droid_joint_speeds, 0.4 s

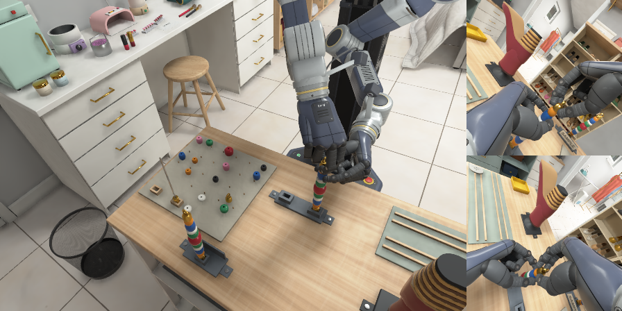R joints -38 56 14 67 0 -86 -19, 562 125 193, 0 0 -100, 70 72 0, 8, tips 15 35 124, 24 58 125, 6 59 125, -10 41 58, -21 40 53. L joints 94 -44 -63 103 49 -32 -9, 558 129 155, 78 -60 -18, -61 -79 0, 5, tips 16 -33 124, 15 -63 125, 7 -45 63, -10 -43 56, -22 -41 51. Torso joints 556. Base. Camera 992 237 652, -55 -45 -71, -55 83 -9

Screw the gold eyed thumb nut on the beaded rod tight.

[-0.37, 0.06, -0.08, -0.13, -1.28, -0.10, 1.96, 1.00, 0.000, 0.000, 0.000, -0.002, -0.003, 0.000, 0.000, 0.000, 0.000, -0.002, 0.003, -0.003, -0.002, 0.003, -0.003, 0.01, -0.01, 0.00, 0.00, -0.01, 0.00, 0.01, 1.00, 0.000, 0.000, 0.000, 0.000, 0.000, 0.000, 0.000, 0.000, 0.000, 0.000, 0.000, 0.000, 0.000, 0.000, 0.000, -0.002, 0.000, 0.000, 0.000]
